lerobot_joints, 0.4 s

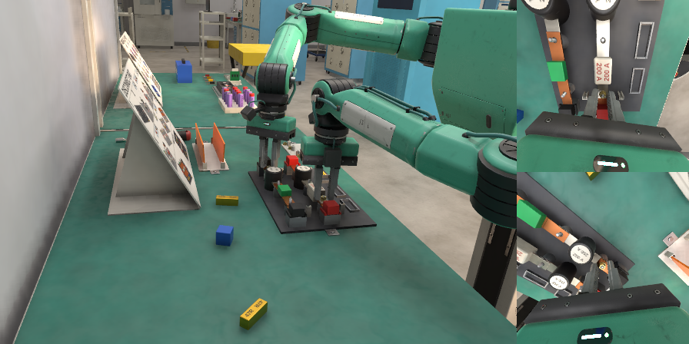R joints 97 27 -110 94 -85 73 -164, 602 -95 852, 0 1 -100, 77 -64 0, 18. L joints 72 31 -79 108 76 -96 155, 526 89 850, 0 0 -100, -99 17 0, 18. Torso joints 570. Base. Camera 863 861 1229, -22 -90 -38, -97 22 4
{"right_j1.pos": 97.1, "right_j2.pos": 26.6, "right_j3.pos": -109.8, "right_j4.pos": 94.4, "right_j5.pos": -84.7, "right_j6.pos": 72.6, "right_j7.pos": -164.1, "right_grip.pos": 16, "left_j1.pos": 72.0, "left_j2.pos": 30.9, "left_j3.pos": -78.7, "left_j4.pos": 108.1, "left_j5.pos": 75.5, "left_j6.pos": -96.4, "left_j7.pos": 155.0, "left_grip.pos": 16, "t1.pos": 570.4, "forward.pos": 0.0, "left.pos": 0.0, "turn_left.pos": 0.0}

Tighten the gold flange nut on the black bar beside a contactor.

{"right_j1.pos": 97.1, "right_j2.pos": 26.5, "right_j3.pos": -109.8, "right_j4.pos": 94.3, "right_j5.pos": -84.7, "right_j6.pos": 72.6, "right_j7.pos": -163.7, "right_grip.pos": 0, "left_j1.pos": 72.0, "left_j2.pos": 30.9, "left_j3.pos": -78.8, "left_j4.pos": 108.1, "left_j5.pos": 75.6, "left_j6.pos": -96.4, "left_j7.pos": 154.6, "left_grip.pos": 0, "t1.pos": 570.4, "forward.pos": 0.1, "left.pos": 0.0, "turn_left.pos": 0.0}
